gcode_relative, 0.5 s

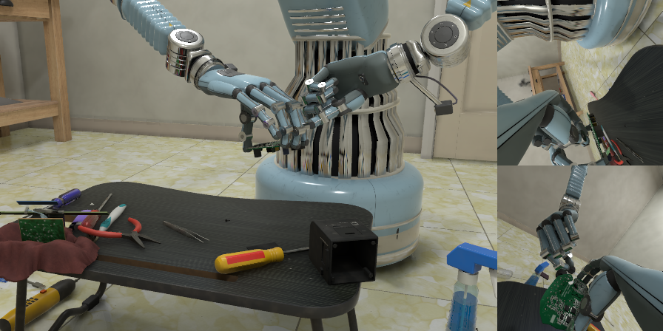R 555 153 407, -5 23 -97, 17 96 22, 107, tips 16 28 127, 25 151 127, 6 150 127, -11 146 122, -28 149 106. L 501 191 436, 83 -27 -49, 40 90 18, 0, tips 16 -74 126, 18 -91 128, 7 -69 74, -10 -63 64, -21 -61 56. Camera 1192 593 561, -77 -59 -25, -61 79 0

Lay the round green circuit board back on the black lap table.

T1 G91 G1 X0.0 Y-0.1 Z0.0 A0.0 B0.0 C0.0 S91.7
T1 M100 (thumb) 0.9 -0.9 -0.6
T1 M100 (index) -0.7 -1.0 0.1
T2 G91 G1 X-41.5 Y14.0 Z6.0 A-0.3 B1.3 C1.6 S0.0
